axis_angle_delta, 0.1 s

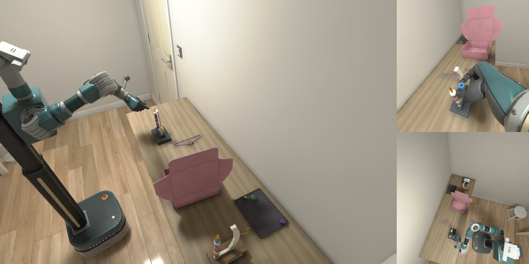R 607 -64 250, 70 -10 -70, -13 -99 1, 5, tips 16 32 124, 16 59 126, 7 45 63, -10 43 56, -22 42 51. Base. Camera 240 -1211 1000, 42 64 -65, 82 -58 -4

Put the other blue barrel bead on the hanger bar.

position: 0.8 0.0 -0.1; gripper: 0.0; thumb: 0.1 1.2 -0.3; index: 0.2 -1.2 -0.4; middle: 0.0 0.0 0.0; ring: 0.0 0.0 0.0; little: 0.0 0.0 0.0
base: 0.0 0.0 0.0
